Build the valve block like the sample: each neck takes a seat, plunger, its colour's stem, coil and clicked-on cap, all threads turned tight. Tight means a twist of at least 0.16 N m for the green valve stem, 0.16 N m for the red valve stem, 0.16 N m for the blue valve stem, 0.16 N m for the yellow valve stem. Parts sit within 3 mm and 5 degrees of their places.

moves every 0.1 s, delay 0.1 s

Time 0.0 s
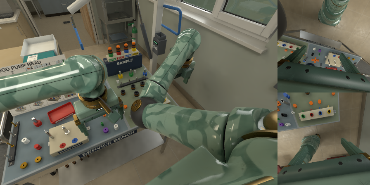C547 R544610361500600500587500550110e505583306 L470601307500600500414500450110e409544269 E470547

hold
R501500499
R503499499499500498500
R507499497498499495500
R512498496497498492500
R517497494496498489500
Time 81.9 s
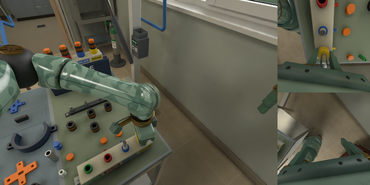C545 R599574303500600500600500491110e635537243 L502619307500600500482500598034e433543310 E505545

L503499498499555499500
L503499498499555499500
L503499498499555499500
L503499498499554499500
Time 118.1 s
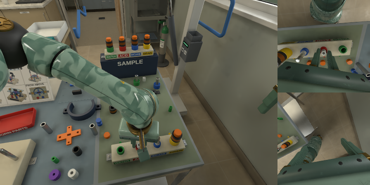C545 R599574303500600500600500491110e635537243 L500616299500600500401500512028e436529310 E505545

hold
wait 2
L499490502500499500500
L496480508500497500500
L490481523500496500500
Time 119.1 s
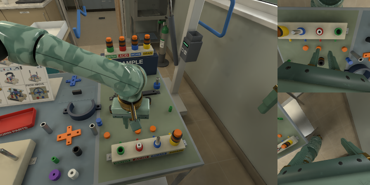C545 R599574303500600500600500491110e635537243 L492609316500600500400500503028e427525308 E505545

L479500547501495500500
L479500547501495500500
L480500547501495501500
L480501547501494501500
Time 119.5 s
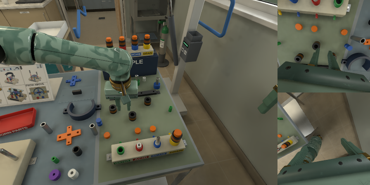C545 R599574303500600500600500491110e635537243 L483609336500600499400500496028e422528308 E505545

L480501547501494500500
L480502547501495500500
L481505545501495500500
L485509537501495500500
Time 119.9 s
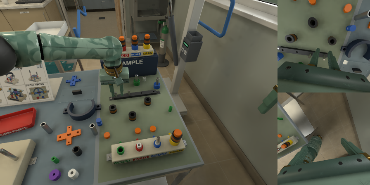C545 R599574303500600500600500491110e635537243 L474610356499600499401499488028e423534309 E505545

L489512528501495500500
L494513516
L498511506
L501506501501499500500
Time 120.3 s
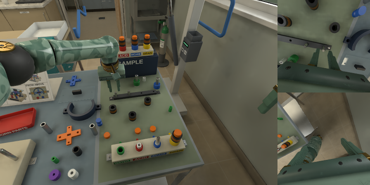C545 R599574303500600500600500491110e635537243 L469616366499600499402499482028e429540310 E505545

L501501500
hold
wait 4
L501499499
hold
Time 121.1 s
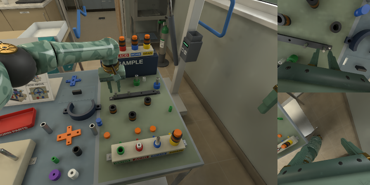C545 R599574303500600500600500491110e635537243 L469617367499600500402499481028e430541310 E505545

hold
L500499500
hold
L500501499
L500508499
L499514500
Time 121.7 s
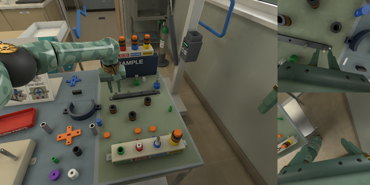C545 R599574303500600500600500491110e635537243 L470617366499600500402499481028e430541310 E505545

L500514500
L500510500
L500505499
hold
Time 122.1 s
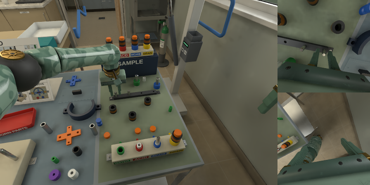C545 R599574303500600500600500491110e635537243 L470623366499600499402499481028e431545310 E505545

L500500500
L500500500500500500472
hold
hold
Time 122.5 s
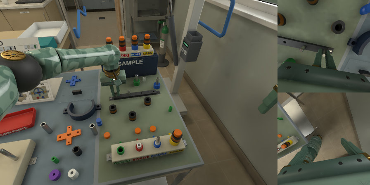C545 R599574303500600500600500491110e635537243 L470623366499600499402499481011e431545310 E505545

hold
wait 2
L500486500
L501472498
L504461488500502500500e488471499
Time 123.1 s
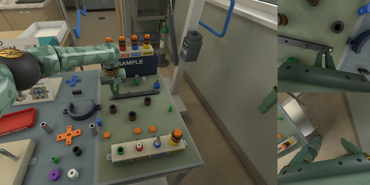C545 R599574303500600500600500491110e635537243 L470619367499600499402499481011e431544310 E505545

L508458477500504501500
L514466463500505500500
L519480454499505500500
L521490449499504500500
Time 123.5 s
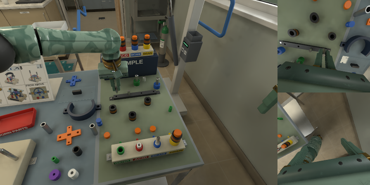C545 R599574303500600500600500491110e635537243 L475604356499600501401500487011e424532309 E505545

L522496448499504500500
L522499447499505500500
L522500447499505500500
L522500447499505500500
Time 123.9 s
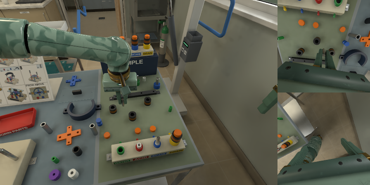C545 R599574303500600500600500491110e635537243 L484602334499600501400500494011e421525307 E505545

L523500447499504500500
L523501447499504500500
L522502449499505500500
L519504455499505500500
